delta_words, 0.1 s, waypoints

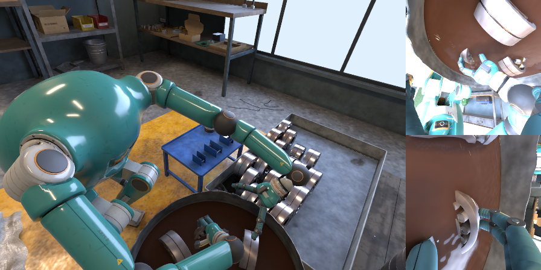R 43 816 468, -34 66 67, -31 -75 58, 27, tips 0 -29 146, 12 15 144, -12 15 144. L 170 670 452, -70 71 -11, 16 1 -99, 126, tips 0 102 125, 12 -101 129, -12 -102 129. Base. Camera 1114, 3 60 80, 100 -5 0

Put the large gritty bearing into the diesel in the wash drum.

R left 10 down 15 away 15 tipnear 13 tipright 7 close 15t500547475i500475488m500476488 L right 1 tipaway 0 close 1t500500500i500499499m500500500 B500500500
